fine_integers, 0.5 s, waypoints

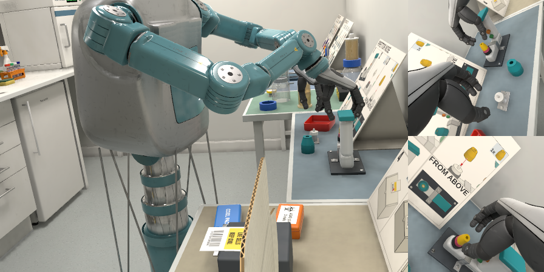R 544 77 121, 0 0 -100, 98 21 0, 35, tips 15 22 124, 24 72 125, 6 72 125. L 440 236 108, 0 0 -100, -87 50 0, 36, tips 15 -22 124, 24 -73 125, 6 -72 125. Base. Camera 670 -1121 450, -39 87 -29, 92 38 -11
54387,7669,12131,19719,24456,-68,3539,1516,2155,12405,2362,7189,12518,607,7199,12489,43984,23633,10833,15766,-27170,58,3552,1522,-2194,12437,2355,-7257,12519,645,-7236,12541,0,0,0

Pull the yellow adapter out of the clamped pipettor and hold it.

54714,7593,11350,19701,24478,42,3577,1527,2124,12411,2363,7218,12568,609,7252,12544,43988,23596,10826,15793,-27145,37,3702,1529,-2201,12401,2337,-7282,12516,646,-7309,12512,-32,54,6
